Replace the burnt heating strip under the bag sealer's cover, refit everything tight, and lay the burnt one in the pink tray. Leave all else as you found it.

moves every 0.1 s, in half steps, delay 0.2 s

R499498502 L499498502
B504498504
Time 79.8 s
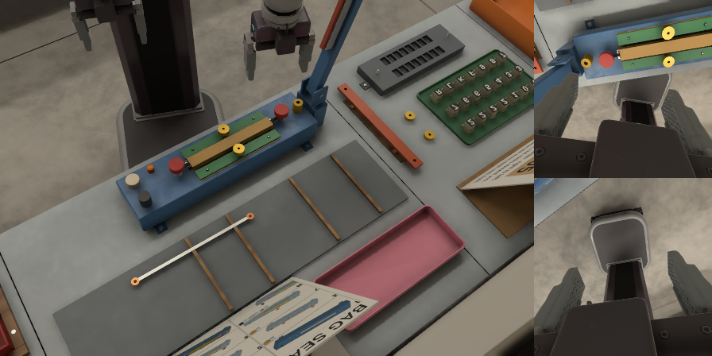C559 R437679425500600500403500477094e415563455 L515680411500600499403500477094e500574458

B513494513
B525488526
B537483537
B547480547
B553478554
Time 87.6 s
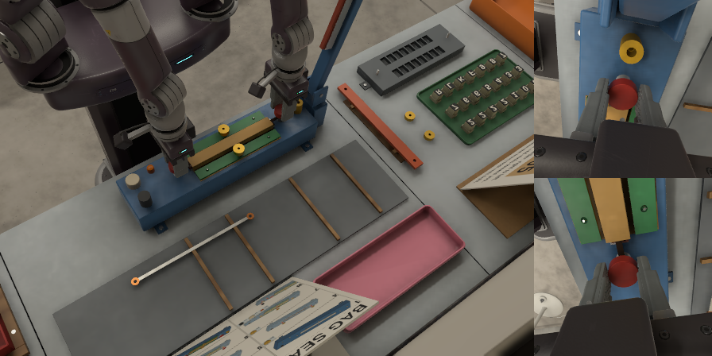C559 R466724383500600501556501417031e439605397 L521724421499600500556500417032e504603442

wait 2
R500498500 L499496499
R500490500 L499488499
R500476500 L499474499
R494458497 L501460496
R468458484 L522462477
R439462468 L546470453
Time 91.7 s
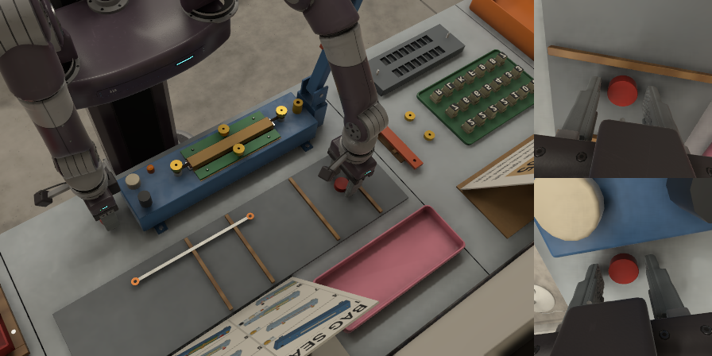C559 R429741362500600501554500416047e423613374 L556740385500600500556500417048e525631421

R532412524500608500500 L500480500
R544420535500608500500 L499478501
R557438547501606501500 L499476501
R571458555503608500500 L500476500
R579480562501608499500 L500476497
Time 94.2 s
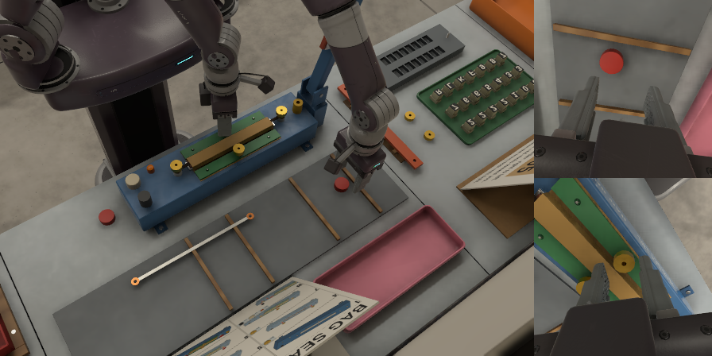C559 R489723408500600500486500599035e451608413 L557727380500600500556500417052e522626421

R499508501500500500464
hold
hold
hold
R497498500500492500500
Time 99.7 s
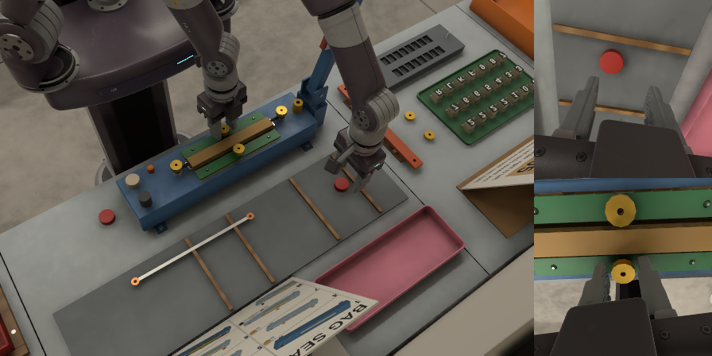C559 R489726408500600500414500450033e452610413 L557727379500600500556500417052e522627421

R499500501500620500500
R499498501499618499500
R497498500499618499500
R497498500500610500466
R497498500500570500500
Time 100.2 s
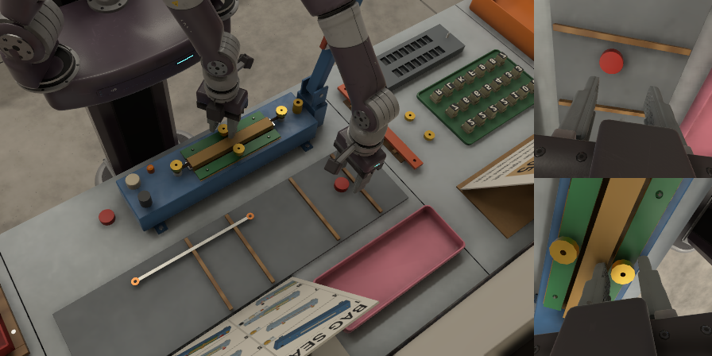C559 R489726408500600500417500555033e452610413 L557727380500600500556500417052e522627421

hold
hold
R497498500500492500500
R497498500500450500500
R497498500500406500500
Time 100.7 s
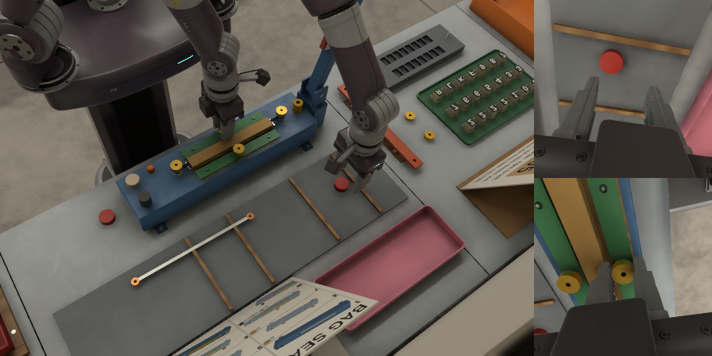C559 R489726408500600500446500584024e452610413 L557727379500600500556500417052e522627421

R497500500500386500500
R496500502500382500500
R496500502500382500500
R496500502500382500500
R496500502501380501500
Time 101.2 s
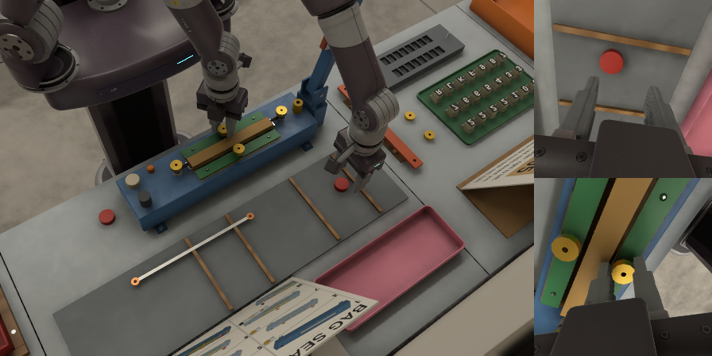C559 R489726408500600500400500510024e452610413 L557727379500600500556500417052e522627421

R496500502501380501500
R496500502501380501500
R496500502501380501500
R496500502501382501500
R496500502501382501500
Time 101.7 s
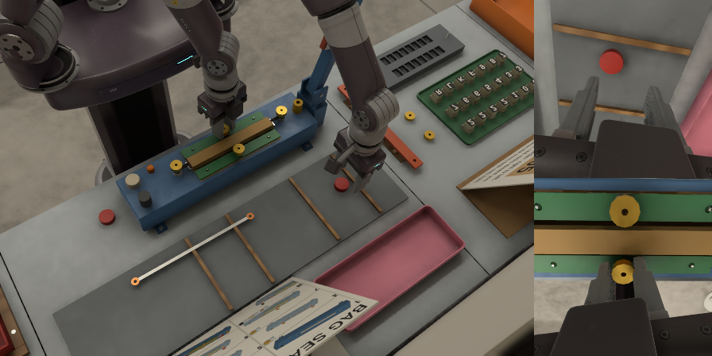C559 R489726408500600500448500415024e452610413 L557727380500600500556500417052e522627421

R496500502501382501500
R496500502501380501500
R496500502501380501500
R496500502501382501500
R496500502501382501500
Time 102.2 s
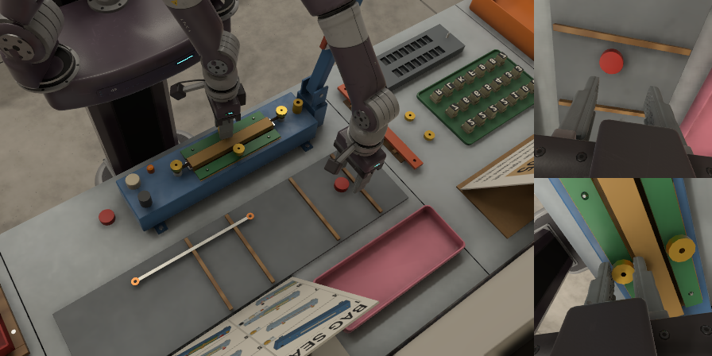C559 R489726408500600500553500415024e452610413 L557727380500600500556500417052e522627421

R497500500501382501500
R497500500501382501500
R497500500501380501500
R497500500500382500500
R497500500500382500500
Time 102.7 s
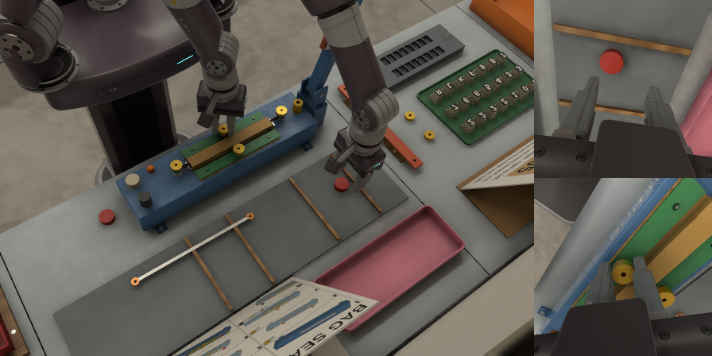C559 R489726408500600500599500511024e452610413 L557727380500600499556500417052e522627421

R497500500500382500500
R497500500500390500500
R497500500500432500500
R497500500500474500500
hold
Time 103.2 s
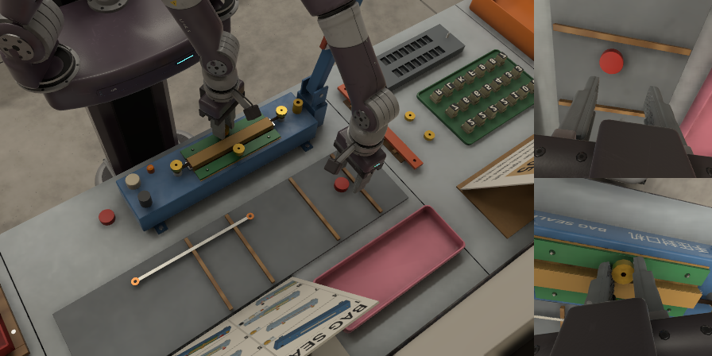C559 R489726408500600500541500591024e452610413 L557727380500600500556500417052e522627421

hold
R497500500500552500510
R497500500500600500500
R497500500499620501500
R499498501499622501500
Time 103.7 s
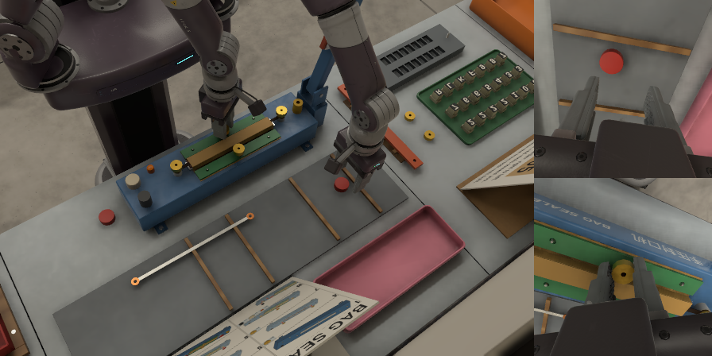C559 R489726408500600500558500582034e452610413 L557727380500600499556500417052e522627421

R499498501499620499500
R499498501499620499500
R497498500500618500500
R497498500500618500500
R499498499500618500500
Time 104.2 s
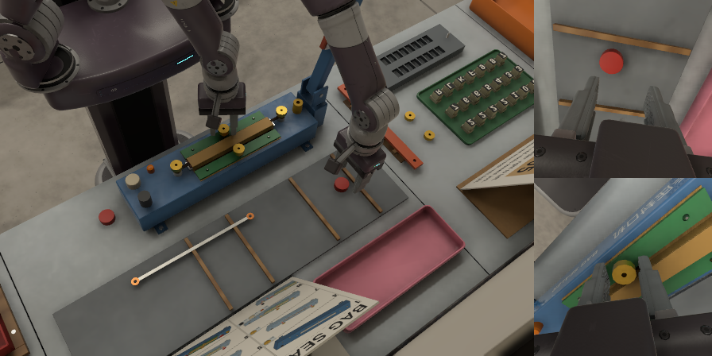C559 R489726408500600500599500483034e452610413 L557727380500600500556500417052e522627421

R499500501500620500500
R499500501500620500500
R497498500499618499500
R497498500499618499500
R497498500500618500500
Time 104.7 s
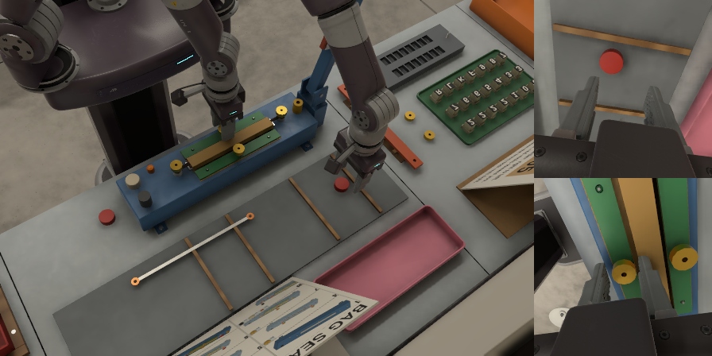C559 R489726408500600500528500404034e452610413 L557727380500600500556500417052e522627421

R497498500500618500500
R499498501500618500500e507498498 Le500504500
R499500501500618500500
R497500500500620500500
R497498500500620500500
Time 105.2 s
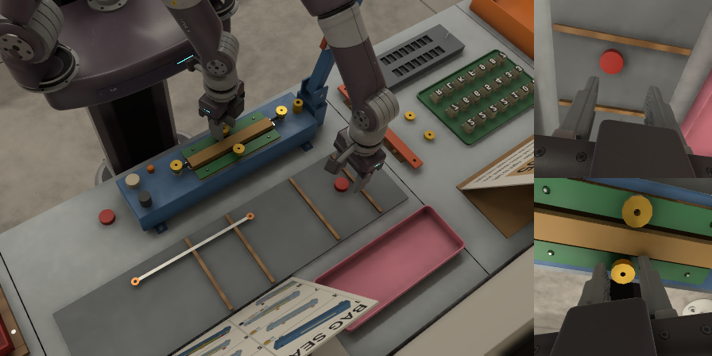C559 R489726408500600500427500432034e452610413 L557727379500600500556500417052e522627421

R497498500500620500500
R497498500499618499500
R497498500499618499500
R497498503500618500500
R499498501500610500466
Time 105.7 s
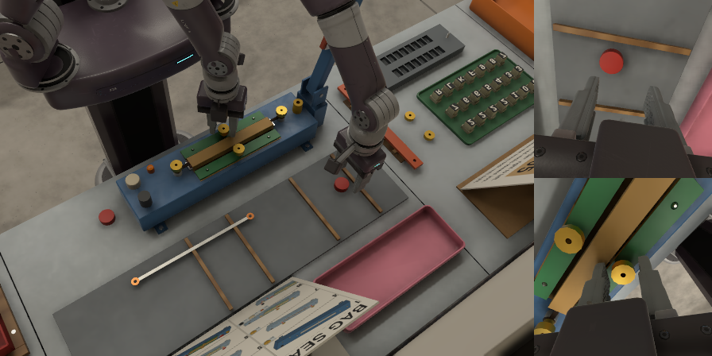C559 R489726408500600500407500536034e452610413 L557727379500600500556500417052e522627421

R497500500500568500500
R497500500499524499500
hold
R496500502500492500500
R496500502500450500500
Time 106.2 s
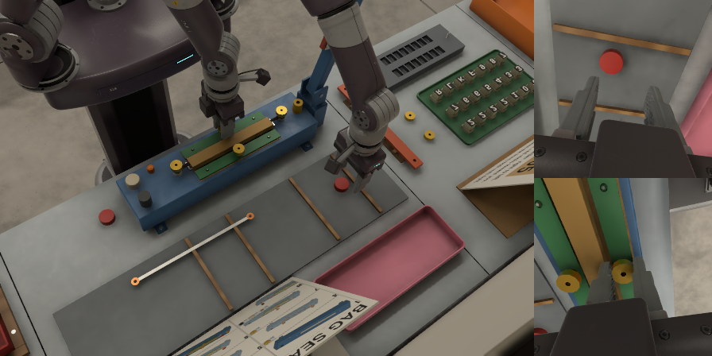C559 R489726408500600500447500585022e452610413 L557727380500600500556500417052e522627421

R496500502500406500500
R497500500500384500500
R497500500501380501500
R497500500501380501500
R497500500501382501500
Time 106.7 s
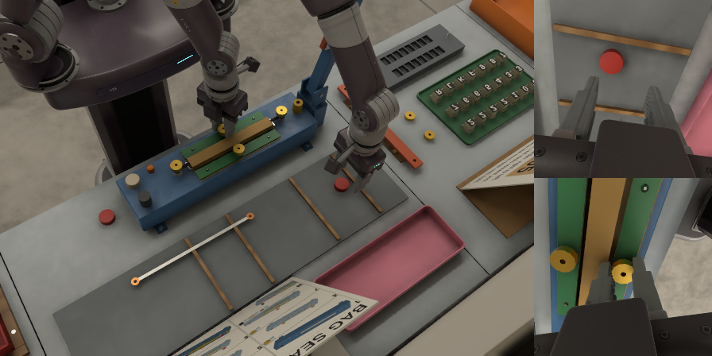C559 R489726408500600500405500531022e452610413 L557727380500600499556500417052e522627421

R497500500501380501500
R497500500500380500500
R497500500500382500500
R497500500500380500500
R497500500500382500500
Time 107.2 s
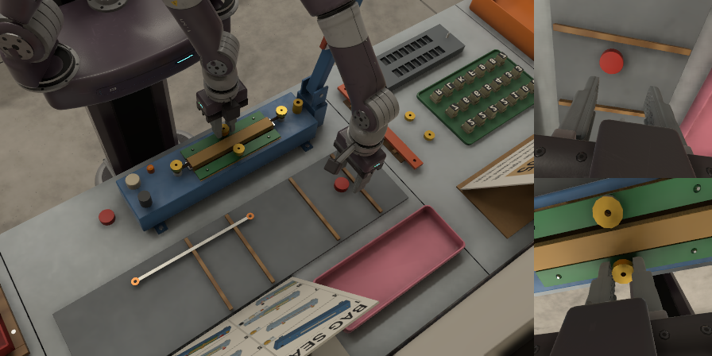C559 R489726408500600500430500428022e452610413 L557727380500600500556500417052e522627421

R497500500500380500500
R497500500500382500500
R497500500501382501500
R497500500501382501500
R497500500500380500500
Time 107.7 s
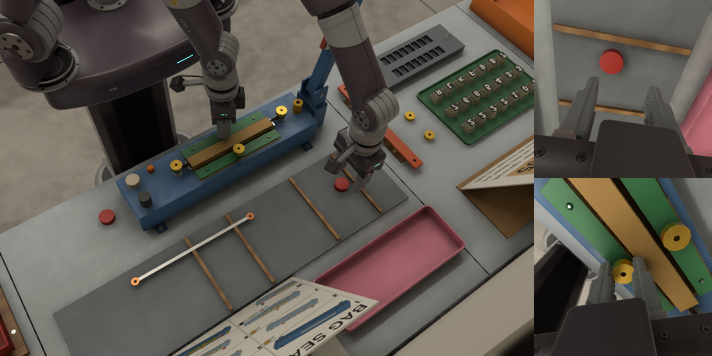C559 R489726408500600500533500406022e452610413 L557727380500600500556500417052e522627421

R497500500500382500500
R499500501500382500500
R497500503501382501500
R496500502501382501500
R496500502501382501500
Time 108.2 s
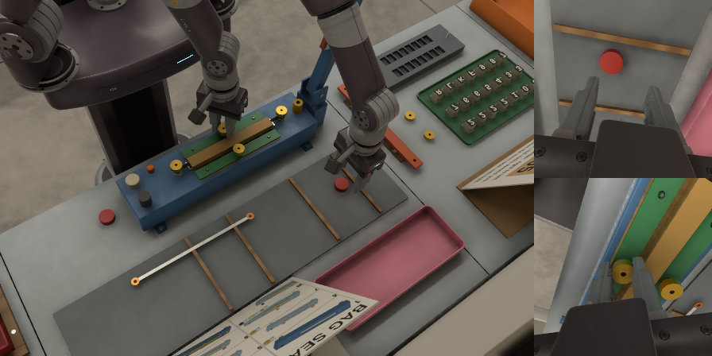C559 R489726408500600500599500488022e452610413 L557727379500600500556500417052e522627421

R496500502501380501500
R496500502501382501500
R496500502501390501500
R496500502500430500500
R496500502500474500500
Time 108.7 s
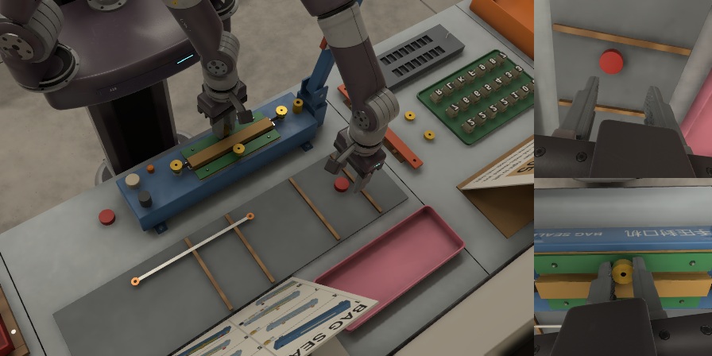C559 R489726408500600500555500583022e452610413 L557727379500600500556500417052e522627421

hold
hold
R497498500500500500500
hold
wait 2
R496500502500552500511
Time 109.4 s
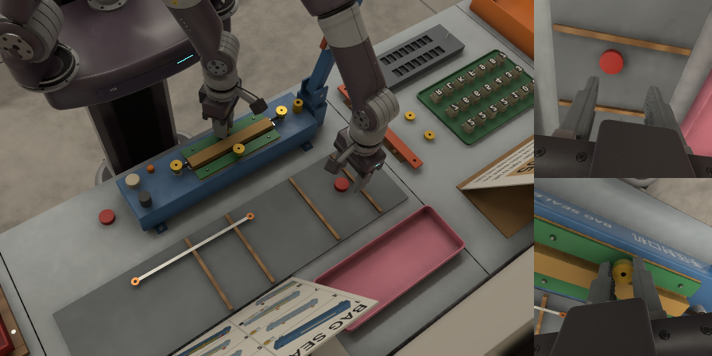C559 R489726408500600500536500593022e452610413 L557727380500600499556500417052e522627421

R496500502500602500500
R497500500500618500500
R499498501500618500500
R499498501500618500500
R497498500500618500500
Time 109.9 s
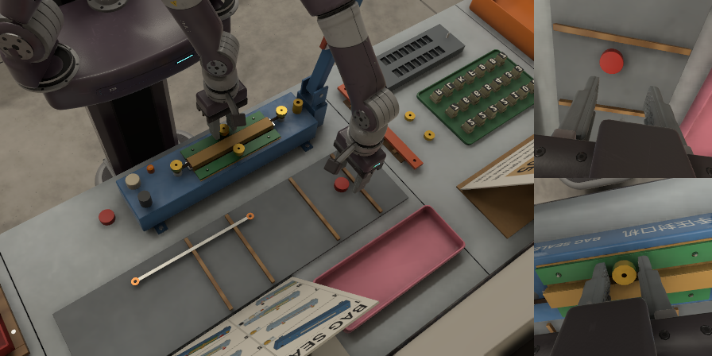C559 R489726408500600500592500538033e452610413 L557727380500600500556500417052e522627421

R497498500500620500500
R497500500500620500500
R499500501499618501500
R499498501499618501500
R497498500499618499500
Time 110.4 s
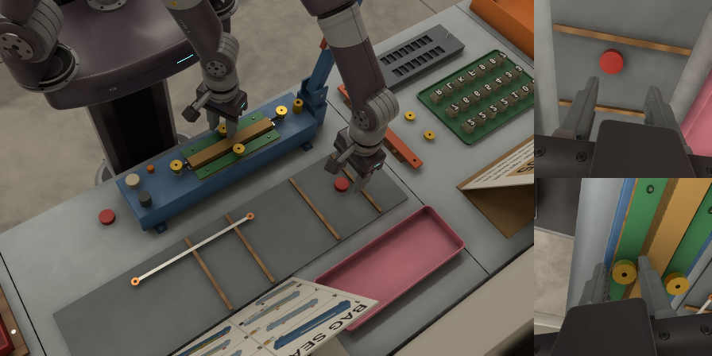C559 R489726408500600500575500434033e452610413 L557727380500600500556500417052e522627421

R497498500499618499500
R497498500500620500500
R497498500500620500500
R497500500500620500500
R499500501500618500500
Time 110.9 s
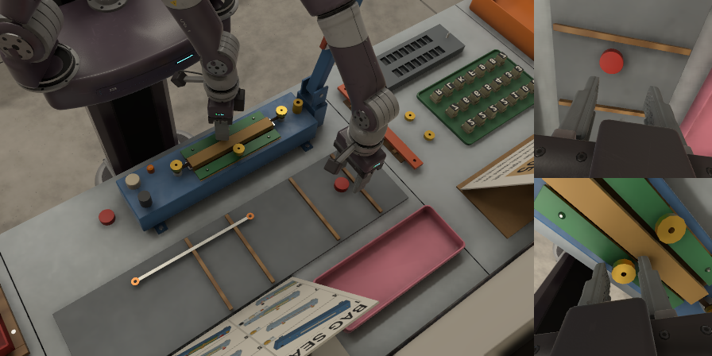C559 R489726408500600500474500403033e452610413 L557727380500600500556500417052e522627421

R497498500500618500500
R497498500499618499500
R497498500499618499500
R499498501500620500500
R497498500500620500500
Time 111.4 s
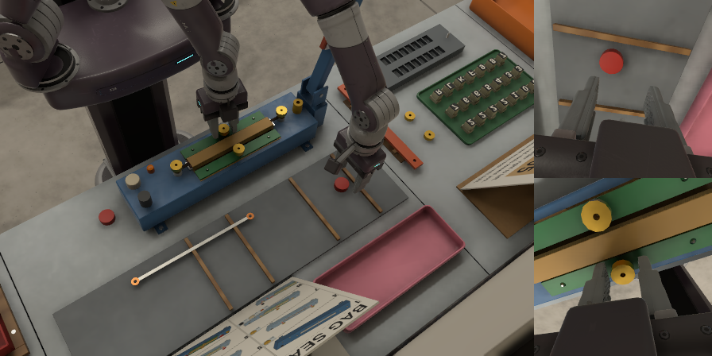C559 R489726408500600500402500480033e452610413 L557727380500600500556500417052e522627421

R497500500500618500500
R497500500499618499500
R499498501499610499466
R499498501500570500500
R497498500500526500500
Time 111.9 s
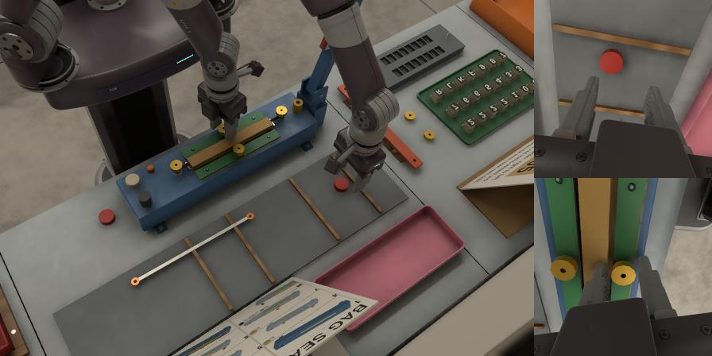C559 R489726408500600500437500578031e452610413 L557727380500600500556500417052e522627421

hold
R496498502500492500500
R496498502500450500500
R497498500500406500500
R497498500500384500500
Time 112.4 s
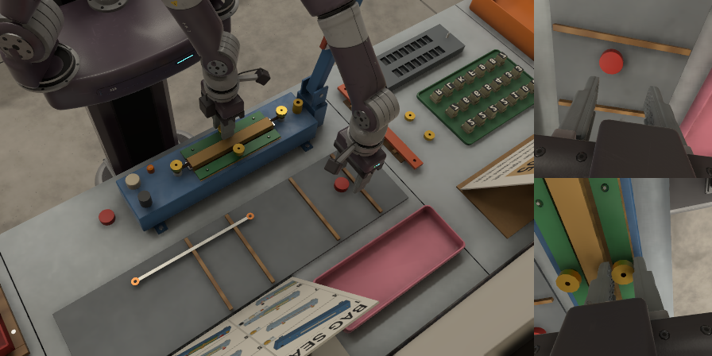C559 R489726408500600500434500575024e452610413 L557727379500600500556500417052e522627421

R497498500500382500500
R497498500501382501500
R497498500501382501500
R497498500501380501500
R497498500500382500500
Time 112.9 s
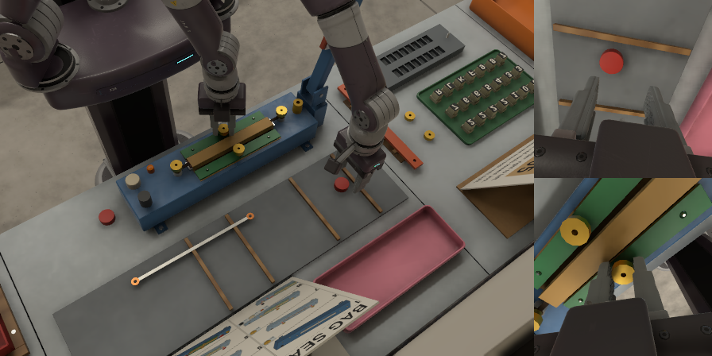C559 R489726408500600500403500476024e452610413 L557727380500600500556500417052e522627421

R497500500500382500500
R497500500500380500500
R497500500500380500500
R497500500500382500500
R497500500501382501500
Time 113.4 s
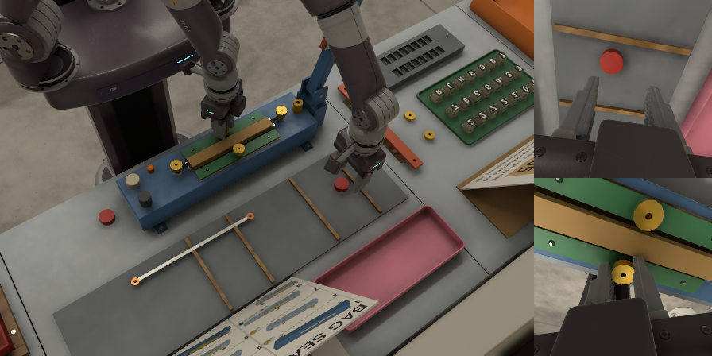C559 R489726408500600500479500402024e452610413 L557727380500600500556500417052e522627421

R497500500501382501500
R497500500500380500500
R497500500500382500500
R497500500501382501500
R497500500501382501500
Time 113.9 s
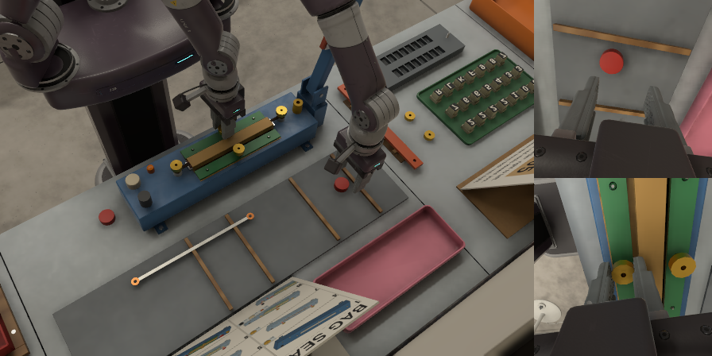C559 R489726408500600500578500438024e452610413 L557727380500600500556500417052e522627421

R497500500500382500500
R497500500500380500500
R497498500501380501500
R497496500500380500500
R497496500500382500500
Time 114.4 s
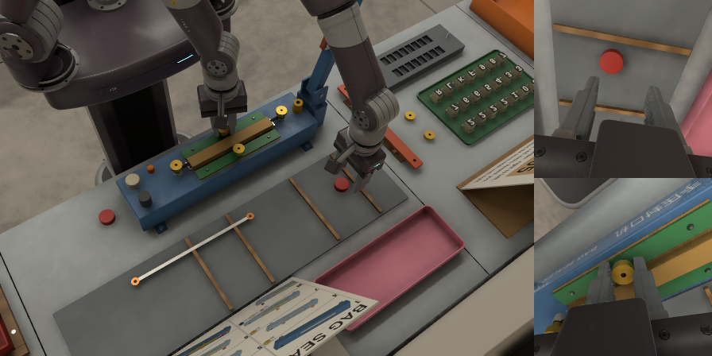C559 R489726408500600500590500543024e451610413 L557727380500600500556500417052e522627421

R497494500500390500500
R497494500500430500500
R497494500500476500500
hold
hold
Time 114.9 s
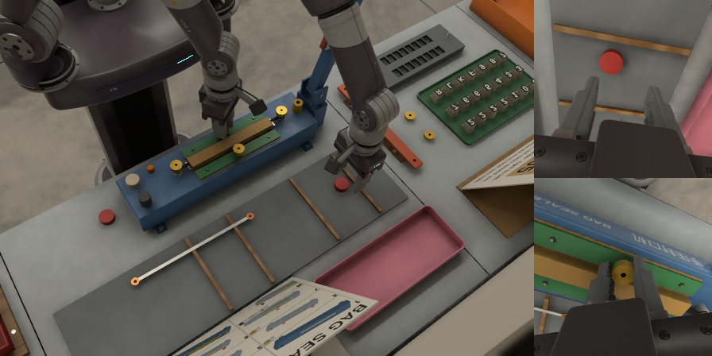C559 R489726408500600500537500593024e451610413 L557727379500600500556500417052e522627421

R497498500
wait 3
R497496500500550500510
R497494500500598500500
R496496502500618500500
R496500502500618500500
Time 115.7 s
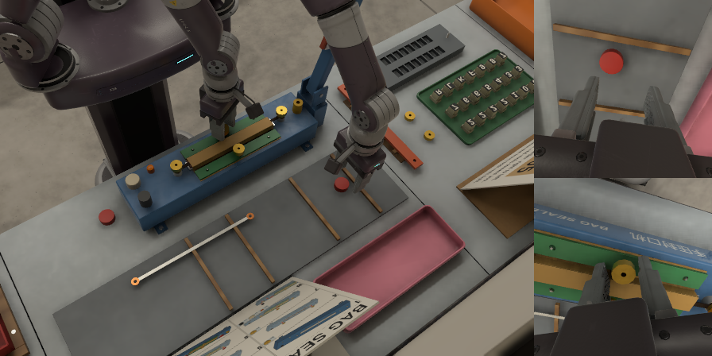C559 R489726408500600500567500574034e451610413 L557727380500600500556500417052e522627421

R497500500500618500500
R497498500499618501500
R499498501499620501500
R499500501499620499500
R497500500499618499500
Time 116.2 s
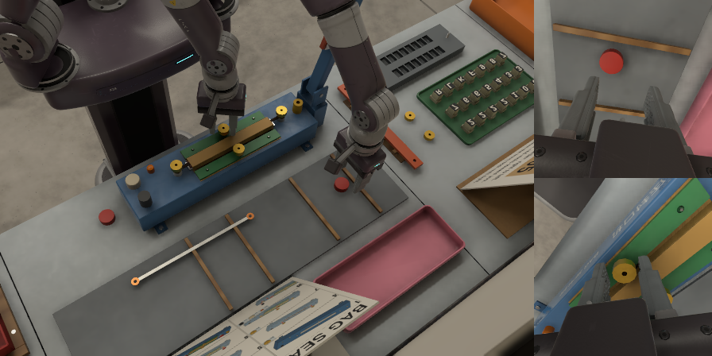C559 R489726408500600500596500473034e451610413 L557727379500600500556500417052e522627421

R497498500500618500500
R497498500500618500500
R497500500500618500500
R499500501500618500500
R499500501500620500500
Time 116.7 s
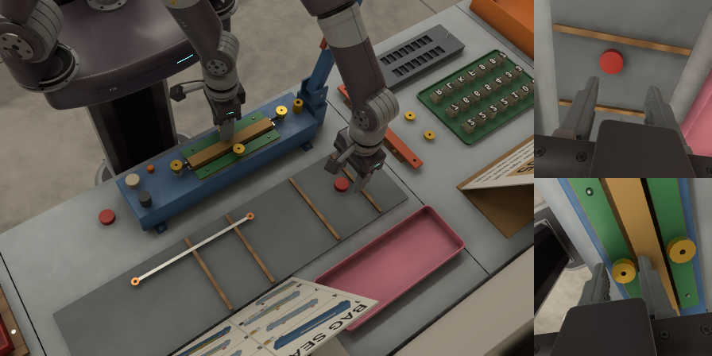C559 R489726408500600500518500402034e451610413 L557727380500600500556500417052e522627421

R497498500500618500500
R497498500500618500500
R497498500499620499500
R499500501499620499500
R499500501500618500500
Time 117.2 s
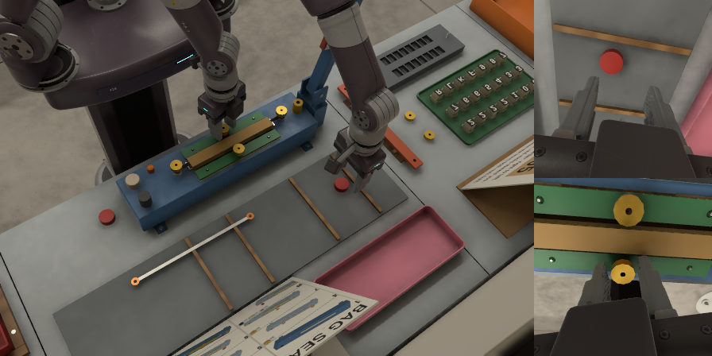C559 R489726408500600500419500441034e451610413 L557727379500600500556500417052e522627421

R497500500500618500500
R497498500500618500500
R497498500499618499500
R497498500499618499500
R497500500500608500466
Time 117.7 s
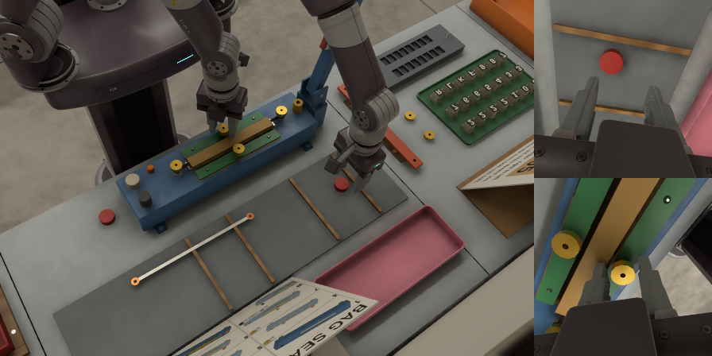C559 R489726408500600500411500546034e451610413 L557727379500600500556500417052e522627421

R499500501500570500500
R499500501500526500500
hold
R497500500500492500500
R497500500500450500500
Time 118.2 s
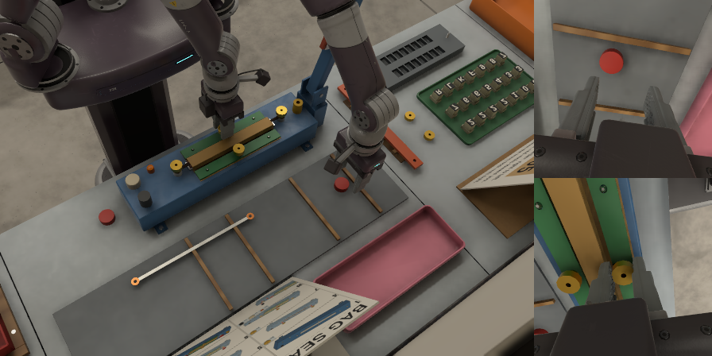C559 R489726408500600500447500585022e451611413 L557727379500600500556500417052e522627421

R499500501500406500500
R499500501500384500500
R497500503500380500500
R497500503500380500500
R497500503501380501500
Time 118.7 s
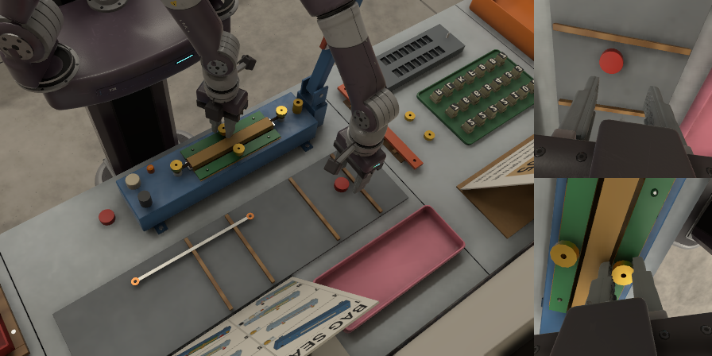C559 R489726408500600499402500521022e451611413 L557727379500600500556500417052e522627421

R496500502501380501500
R496500502501380501500
R496500502501380501500
R496500502501380501500
R496500502501382501500
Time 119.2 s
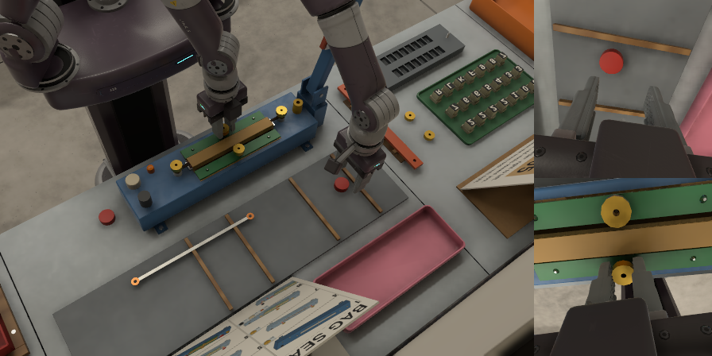C559 R489726408500600500438500421022e451610413 L557727380500600499556500417052e522627421

R496500502501382501500
R496500502500382500500
R497500500500382500500
R497500500501382501500
R497500500501380501500
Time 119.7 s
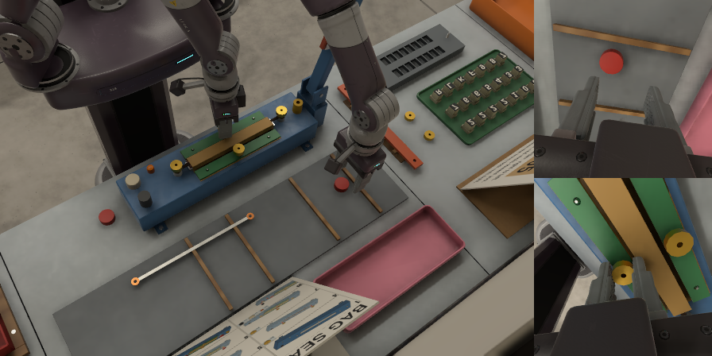C559 R489726408500600500543500410022e451610413 L557727380500600500556500417052e522627421

R497500500500382500500
R497500500500380500500
R497500500500382500500
R497500500500382500500
R497498500500382500500
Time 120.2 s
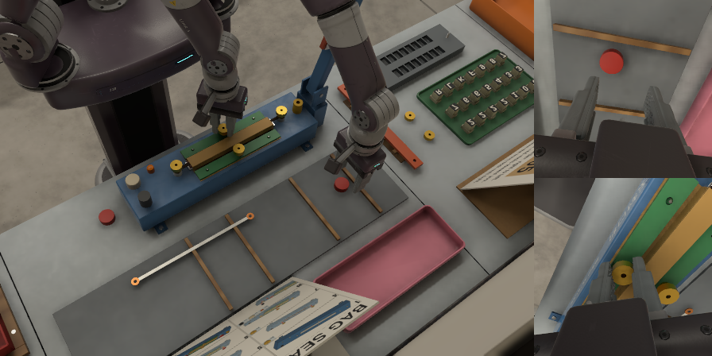C559 R489726408500600500600500499022e451610413 L557727380500600500556500417052e522627421

R499498499500380500500
R499496499500380500500
R499494501500388500500
R499496501500430500500
hold
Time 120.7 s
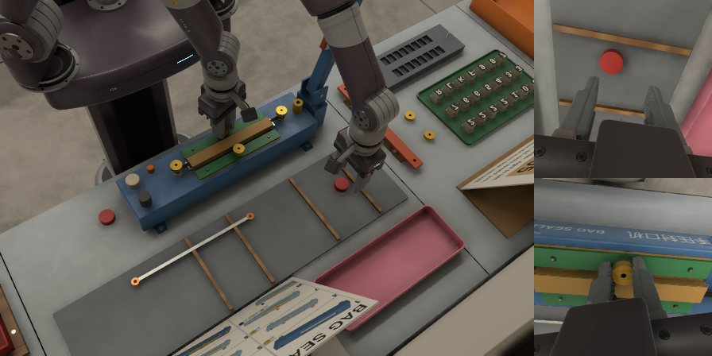C559 R489726408500600500547500588022e451610413 L557727380500600500556500417052e522627421

R499498499500496500500
hold
hold
R499482501
R497466497501506499500
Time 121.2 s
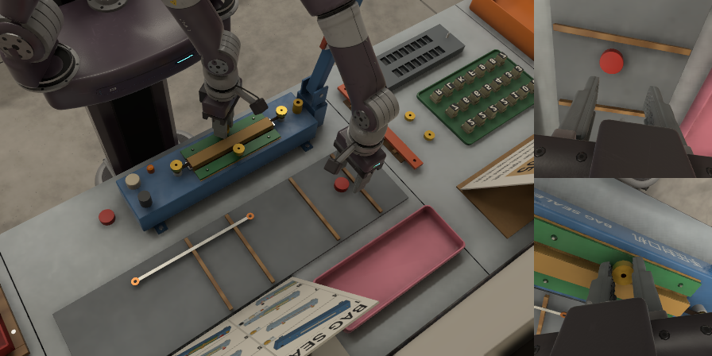C559 R489726408499600500537500593022e451610413 L557727380500600499556500417052e522627421

R493452478501532499500
R490448452500560500500
R486468418499572501500
R482496393499576501500
R480510383497576500500
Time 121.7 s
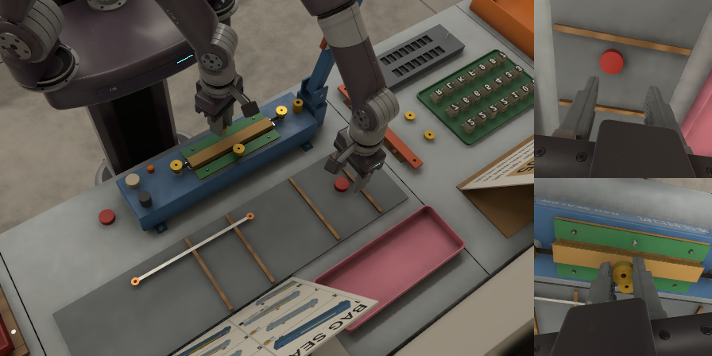C559 R487715398500600501568499574022e444605408 L556727380500600499556500417052e522627421

R480512380497576500500
R477510381497576500500
R479512382497576500500
R479512382497576500500
R480512380497576500500
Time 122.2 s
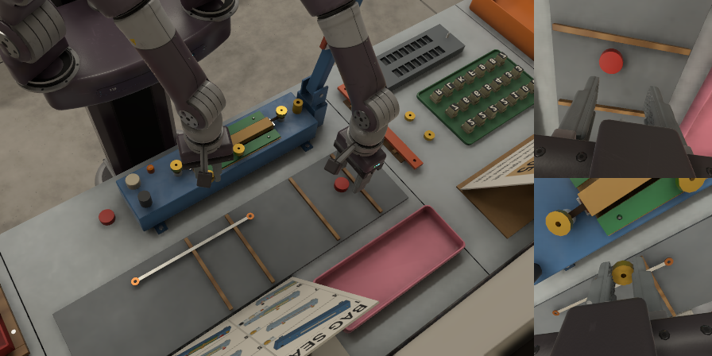C559 R482719366500600501599500512022e443609391 L557727379500600499556500417052e522627421

R480512380499576501500
R479516382499576501500
R480530389497576500500
R482550402496574502500
R488572437497564500500
